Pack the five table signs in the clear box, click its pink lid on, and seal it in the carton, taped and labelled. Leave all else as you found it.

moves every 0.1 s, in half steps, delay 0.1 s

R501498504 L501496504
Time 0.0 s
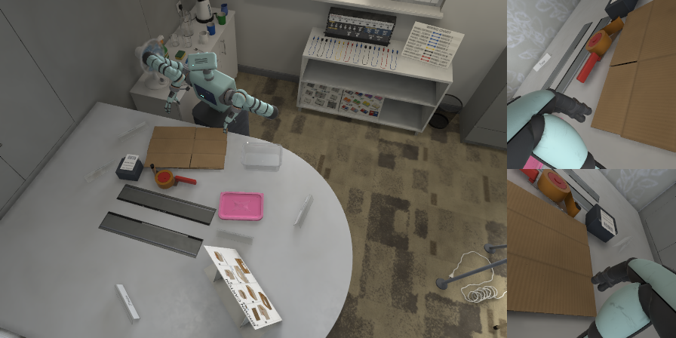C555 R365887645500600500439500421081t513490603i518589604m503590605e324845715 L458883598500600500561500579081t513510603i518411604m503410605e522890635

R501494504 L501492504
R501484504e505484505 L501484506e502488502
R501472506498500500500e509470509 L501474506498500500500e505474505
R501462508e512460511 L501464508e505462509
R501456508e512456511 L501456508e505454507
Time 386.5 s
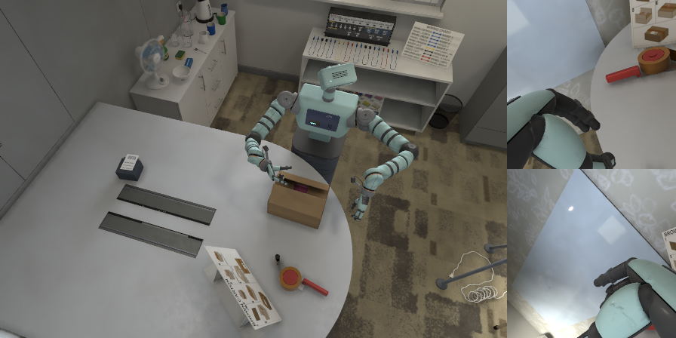C555 R534824468597490478477493403060t513489603i513589604m505536562e494872563 L617869443470595503505499600029t513477603i518441605m504429605e690837512

R482460474493502465500 L537494473500486500500t499511501
R482462474493500465500 L534494471500486500500
R485464478493500467500 L533496473500486500500m500501500
R492478487497502480500 L520496485
Lt500501500
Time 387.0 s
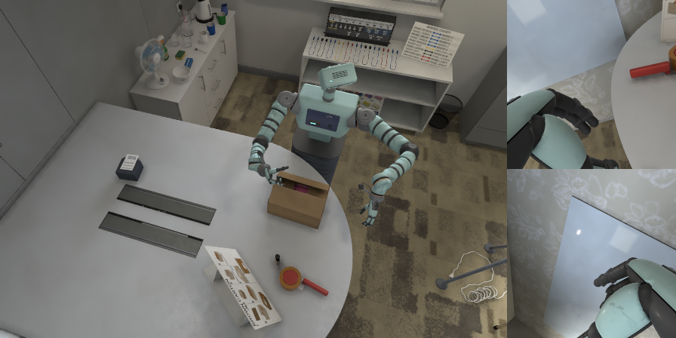C555 R530814461589459479475495403060t513489603i513589604m505536562e504872556 L627868435469595500493498600042t513488604i518433605m504432605e691837512

hold
hold
hold
hold
R499498504
R497496505 L498498500
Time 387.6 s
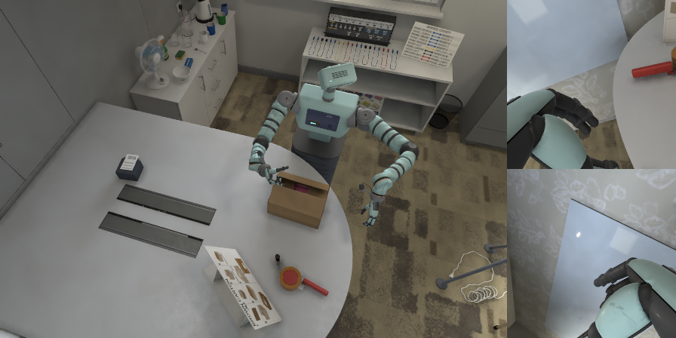C555 R530814460588458478474496403060t513489603i513589604m505536562e504872555 L627868435469595500493498600043t513488604i518433605m504432605e691837512

R497496506
hold
hold
hold
Rt514509502i501506498m500501505
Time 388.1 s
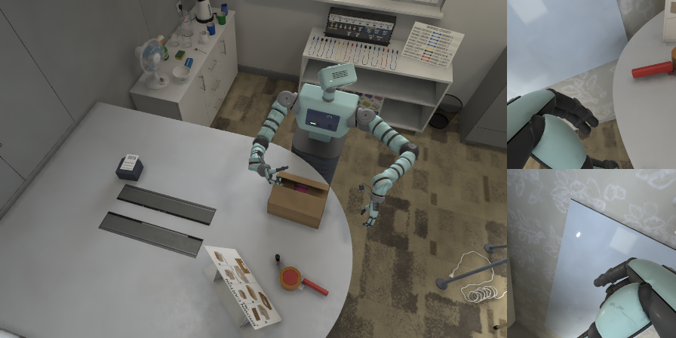C555 R529814461588458478474496403060t513489603i513589604m505536562e504872556 L627868435469595500493498600043t513488604i518433605m504433605e690837512

Rt538531498i504516492m499508526
Rt549556484i508526483m498544543
Rt533572467i508525481m498581525
Rt499569462i506516487m500579498
hold
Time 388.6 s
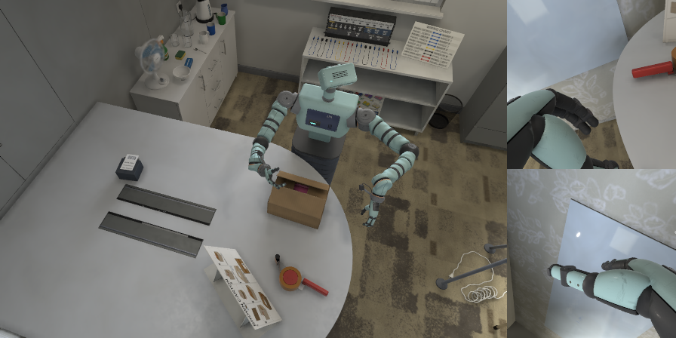C555 R529814461588458478474496403039t567553583i520614589m503596606e504872556 L627868434469595500493498600043t513488604i518433605m504433605e690837512

Rt483522487i501504495m501518487
Ri500495503m500505496
Rt497501500i498477510m500487508
Rt502497502i498460506m500463511
Rt503496503i498460498m500452504
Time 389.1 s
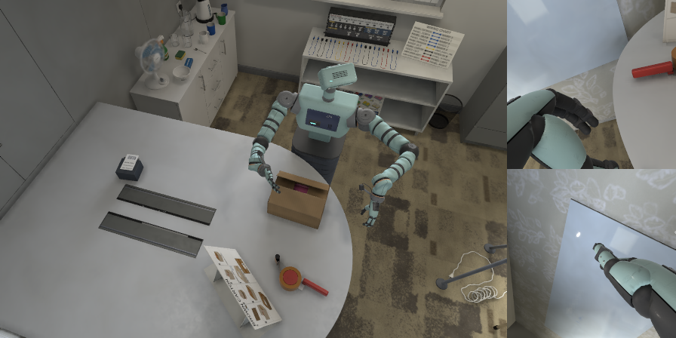C555 R529814461588458478474496403004t549584565i520593596m504609599e504872556 L627868435469595500493498600043t513488604i518433605m504433605e690837512

Rt505496502i499474492m500463495
hold
Rm500493496
Ri500499499
Rm500499500
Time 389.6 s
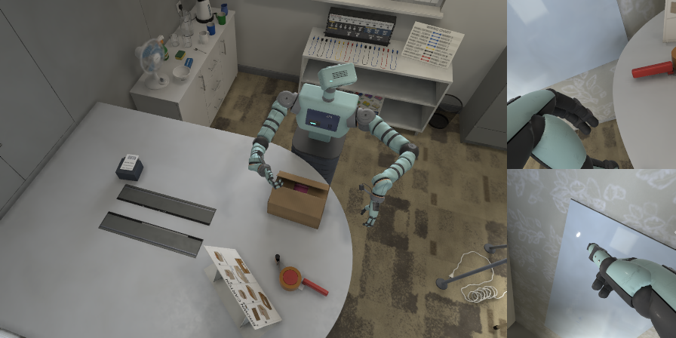C555 R529814461588458478474496403000t554581567i519567588m504571593e504872556 L627868435469595500493498600043t513488604i518433605m504433605e690837512

B501505495
B503514487
B505523478
R513498494500500500500 B507532469
B509541461
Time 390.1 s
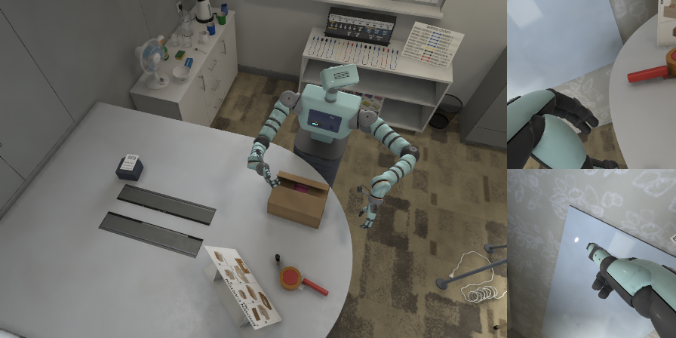C555 R527814461586458473468496405000t554580567i519567588m504571594e510872556 L623868429470595501499498600043t513488604i518433605m504433605e692837501

B511548455
B513554449
B514558444
B515561441
B516563439
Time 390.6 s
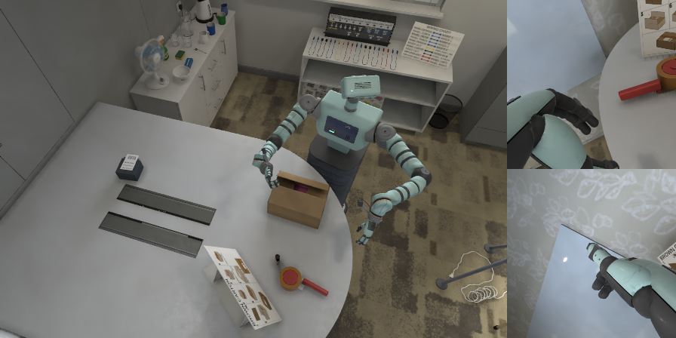C555 R526814459580458458452496413000t554580567i519567588m504571594e523872557 L615868410470595507517498598043t513488604i518433605m504433605e695837473

B516564438
B515563439
B515561441
B514557445
B512552451
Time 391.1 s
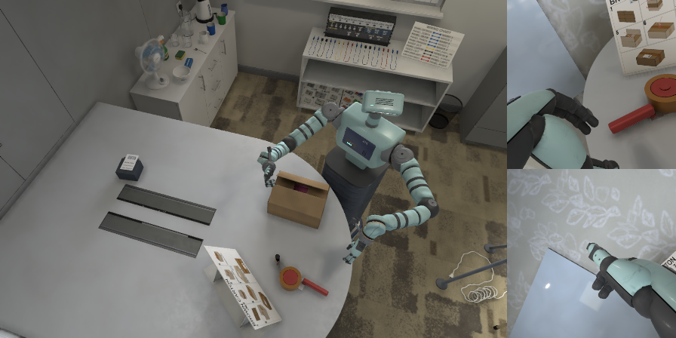C555 R524814457567458439431496428000t554580567i519567588m504571594e546872553 L597869387473595515542498591043t513488604i518433605m504433605e688837426

B511545457
B509537464
L497494510498500500500 B506529472
B504520480
B502511489
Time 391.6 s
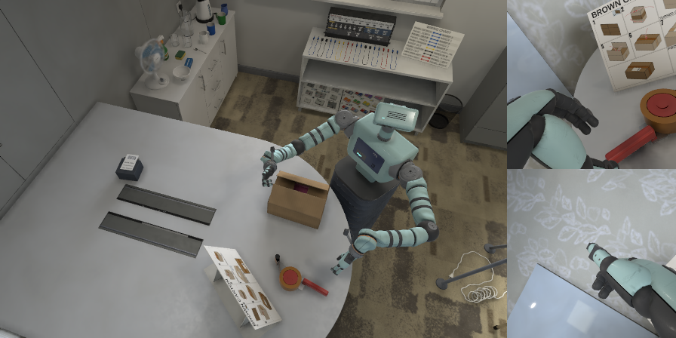C555 R521814457559458431423496437000t554580567i519567588m504571594e555872550 L585869379475595517552498585043t513488604i518433605m504433605e682837406

hold
hold
hold
hold
hold
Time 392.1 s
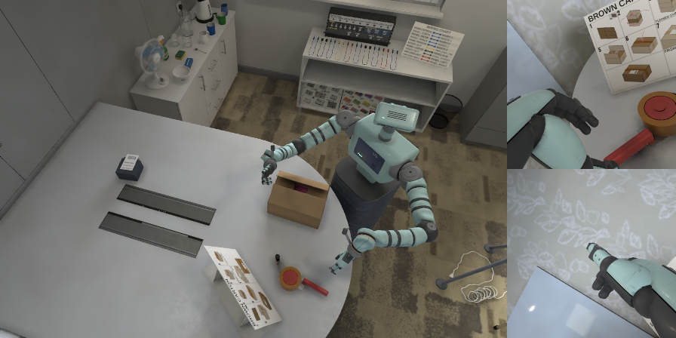C555 R521814459558458430422496438000t554580567i519567588m504571594e557872549 L584868380475595517553499585043t513488604i518433605m504433605e681837403

hold
hold
hold
hold
hold
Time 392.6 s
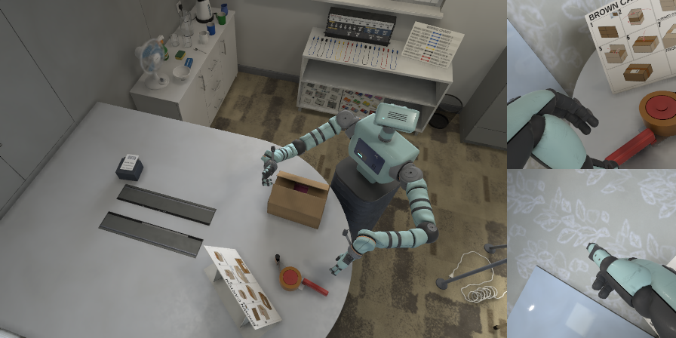C555 R521814458558458430422496437000t554580567i519567588m504571594e557872549 L584868379475595518553499585043t513488604i518433605m504433605e681837403

R503494504 L501530494
R506494499 L504564481498498500500
R508494497 L507574477
R508492497 L507574477498498502500
R506490499 L505574479
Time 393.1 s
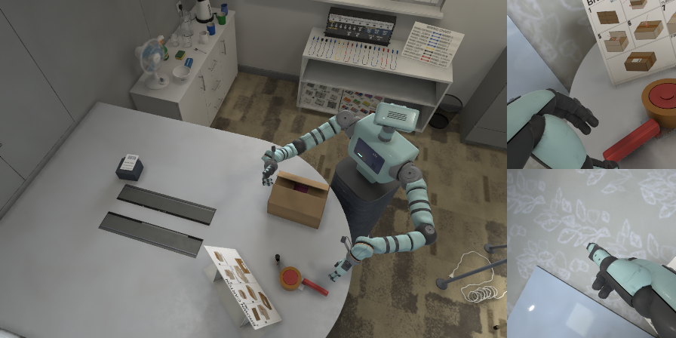C555 R522813457558458430422496438000t554580567i519567588m504571594e557872549 L585882374475595517552499585043t513488604i518433605m504433605e682842403

R506492501 L504566483
R505494505 L503538492
L502510502
hold
hold
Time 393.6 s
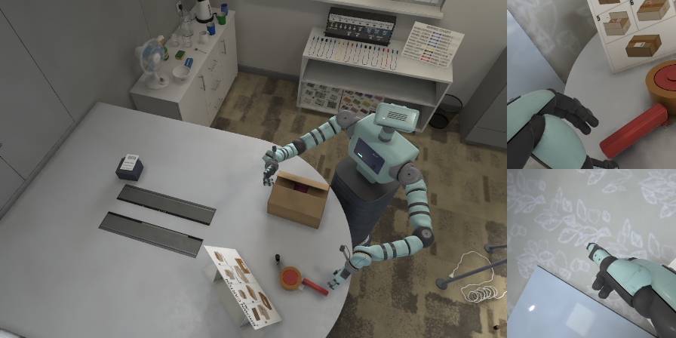C555 R522812457558458430422496437000t554580567i519567588m504571594e557872549 L586895371474595516552500585043t513488604i518433605m504433605e682849403

hold
hold
L490524483500498500500
L477552465
L475558465
L482558470498498502500
